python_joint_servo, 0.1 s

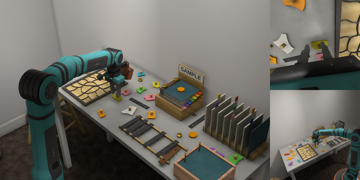R joints -18 2 109 0 69 18, 628 187 53, -1 0 -100, 0 100 0, 36. Base. Camera -379 -1063 1212, 55 60 -58, 72 -70 -4
arm.servo_j([-0.320, 0.037, 1.899, -0.003, 1.209, 0.321])
arm.gripper.move(0.036)
base.move(0.000, 0.000, 0.000)

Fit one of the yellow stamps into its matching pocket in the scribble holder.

arm.servo_j([-0.325, 0.055, 1.884, -0.002, 1.204, 0.325])
